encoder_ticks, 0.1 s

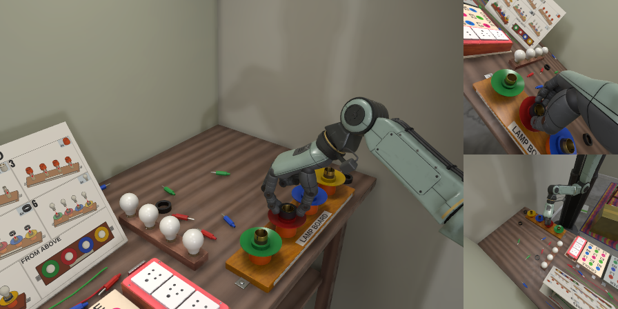R joints 41 -7 116 23 -80 -38, 444 -194 938, 0 0 -100, 100 -3 0, 33, tips 19 29 149, 31 81 150, 8 82 150, -13 52 68. Torso joints 787. Base. Camera 347 495 1447, 28 -83 -48, -95 -32 1
2519,1963,3371,2313,1142,1615,33,19,29,149,31,81,150,8,82,150,-13,52,68,787,0,0,2048

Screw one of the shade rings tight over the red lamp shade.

2466,1929,3399,2193,1215,1820,19,21,43,146,30,74,148,8,75,148,-13,51,68,787,0,0,2048
